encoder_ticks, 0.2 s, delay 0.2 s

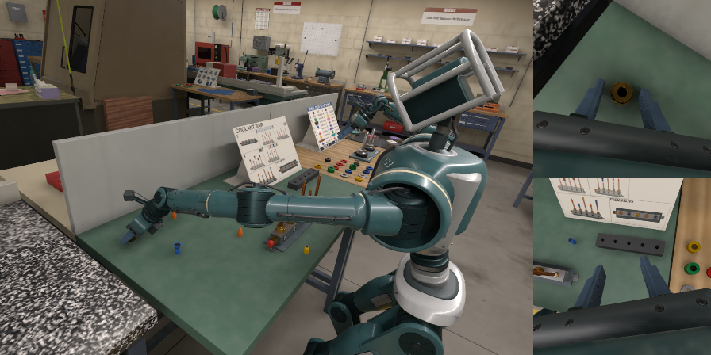R joints 83 99 -57 119 -78 74 2, 400 -405 264, 58 21 -79, 35 -94 1, 50. L joints 85 31 -114 36 -96 36 38, 736 425 17, 61 22 -76, 33 -94 -1, 50. Torso joints 371. Base. Camera 34 833 586, 46 -78 -42, -83 -54 10
2994,3179,1398,3404,1165,2889,2071,50,3018,2404,752,2463,958,2458,2479,50,371,0,0,2048

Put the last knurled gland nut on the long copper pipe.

2994,3179,1398,3404,1165,2889,2071,50,3020,2410,748,2475,951,2457,2489,50,371,0,0,2048
